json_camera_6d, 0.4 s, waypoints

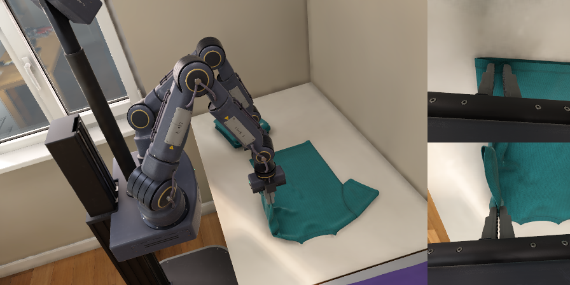R 189 192 1213, 20 77 60, 96 -28 5, 3. L 191 63 1561, 20 77 61, 96 -28 4, 13. Base. Camera 1048, -20 -77 -60
{"right": {"position": [0.189, 0.192, 1.213], "rotation": [-0.205, -0.568, 0.797, 0.958, -0.283, 0.045], "gripper": 0.003}, "left": {"position": [0.191, 0.063, 1.561], "rotation": [-0.203, -0.572, 0.795, 0.958, -0.285, 0.039], "gripper": 0.013}, "base": [0.000, 0.000, 0.000]}

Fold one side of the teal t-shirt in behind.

{"right": {"position": [0.233, 0.185, 1.217], "rotation": [-0.206, -0.571, 0.795, 0.957, -0.288, 0.041], "gripper": 0.000}, "left": {"position": [0.192, 0.065, 1.562], "rotation": [-0.203, -0.571, 0.796, 0.958, -0.284, 0.040], "gripper": 0.013}, "base": [0.000, 0.000, 0.000]}
